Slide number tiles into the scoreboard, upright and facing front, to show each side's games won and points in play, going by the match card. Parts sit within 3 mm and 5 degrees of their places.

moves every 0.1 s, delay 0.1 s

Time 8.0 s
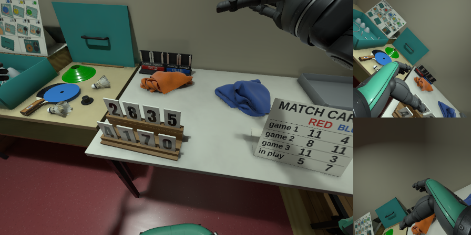C548 R526511345419516557553477581096t515488623i521606624m504606625r487607622l472604602e620546263 L397544320582523553556491418096t515512623i521394624m504394625r487393622l472396602e406596230 E493541

hold
B500502501
B499509504
B497518508
B495526512
L495501498 B494534516
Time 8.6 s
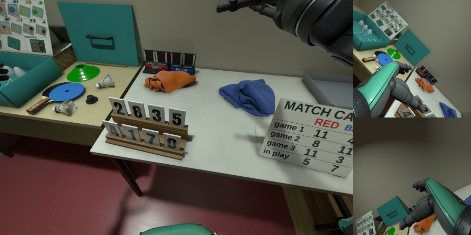C548 R526511345419516557553477582096t515488623i521606624m504606625r487607622l472604602e619546263 L397544320582523553556491418096t515512623i521394624m504394625r487393622l472396602e405596230 E493541

B493541519
B492546522
B492549524
R499499499 B491552525
B491553525
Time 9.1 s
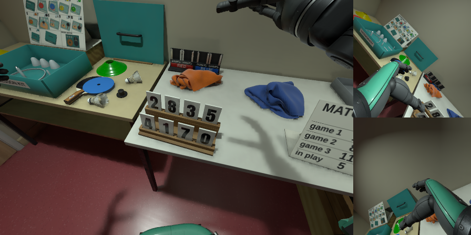C548 R526511345419516557553477582096t515488623i521606624m504606625r487607622l472604602e620546263 L397544320582523553556491418096t515512623i521394624m504394625r487393622l472396602e406596230 E493541

B491552525
B491550524
B492546522
B493541519
B494534516
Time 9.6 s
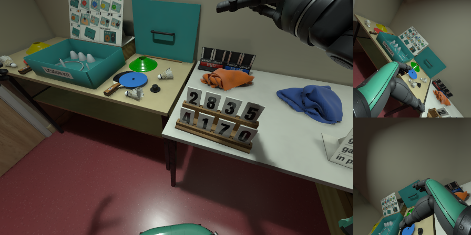C548 R526511345419516557553476581096t515488623i521606624m504606625r487607622l472604602e621546263 L397544320582523553556491418096t515512623i521394624m504394625r487393622l472396602e406596231 E493541

B496526512
B498518509
B499509505
hold
hold
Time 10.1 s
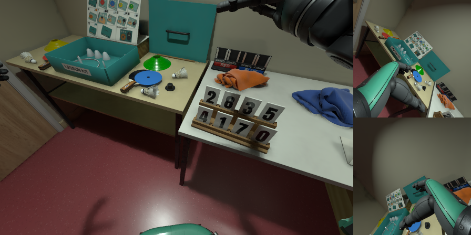C548 R526511345419516557553476581096t515488623i521606624m504606625r487607622l472604602e621546263 L397545320582523553556490417096t515512623i521394624m504394625r487393622l472396602e406596230 E493541

hold
hold
hold
hold
hold
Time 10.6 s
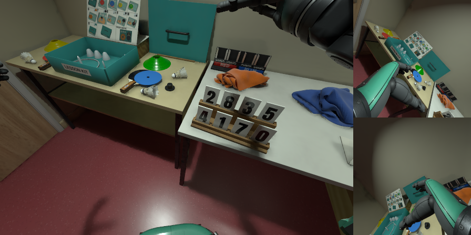C548 R526511345419516557553477581096t515488623i521606624m504606625r487607622l472604602e620546263 L397544320582523553556491418096t515512623i521394624m504394625r487393622l472396602e406596230 E493541

hold
E488495
E462484
E428470
E401458
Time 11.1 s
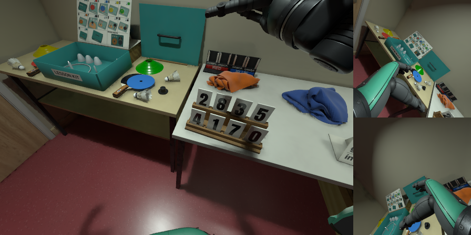C545 R512512347413516547542477587096t515488623i521606624m504606625r487607622l472604602e615547277 L386545306575523562566491425096t515512623i521394624m504394625r487393622l472396602e407597218 E486538

E389454
E397457
E424469
hold
hold
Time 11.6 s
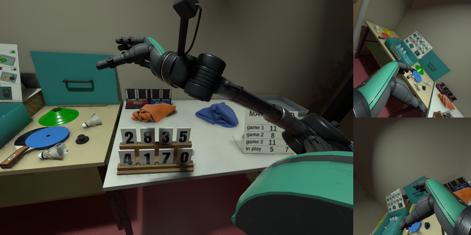C531 R457517338401516501498477597096t515488623i521606624m504606625r487607622l472604602e581551324 L365550245538523590593491463096t515512623i521394624m504394625r487393622l472396602e423602176 E459526

hold
hold
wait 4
Ri501500500r500492501l500499501
Ri502500500m501500500r500462496l502480507
Rm502500500r502437471l505448498
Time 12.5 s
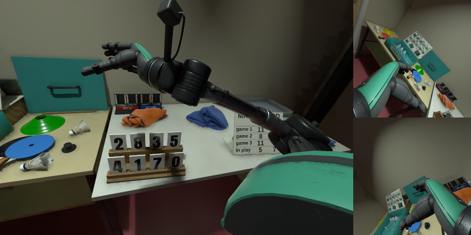C531 R455517338401516499496477597096t515488623i522605624m504606625r487601622l472603603e579552326 L365550242536523590593491465096t515512623i521394624m504394625r487393622l472396602e424602174 E458526

Ri502500500m502500500r502447450l507438471
Rr502474452l505459452
Rr501496473
Rl500500483
hold
